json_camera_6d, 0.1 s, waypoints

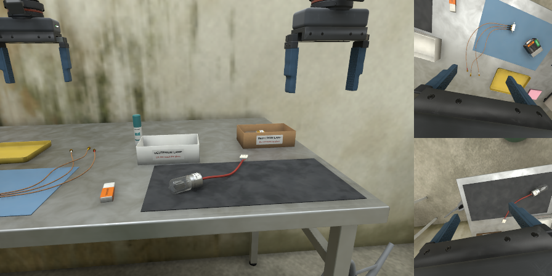R 206 -95 451, 1 96 29, -99 6 -16, 110. L -381 -138 571, 1 96 29, -99 6 -16, 110. Camera 1033, -2 -96 -29
{"right": {"position": [0.206, -0.095, 0.451], "rotation": [0.170, 0.285, -0.943, -0.985, 0.063, -0.159], "gripper": 0.110}, "left": {"position": [-0.381, -0.138, 0.571], "rotation": [0.168, 0.284, -0.944, -0.986, 0.063, -0.157], "gripper": 0.110}}

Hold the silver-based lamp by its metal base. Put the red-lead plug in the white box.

{"right": {"position": [0.203, -0.094, 0.458], "rotation": [0.170, 0.285, -0.943, -0.985, 0.064, -0.158], "gripper": 0.101}, "left": {"position": [-0.368, -0.134, 0.568], "rotation": [0.169, 0.284, -0.944, -0.986, 0.063, -0.157], "gripper": 0.102}}
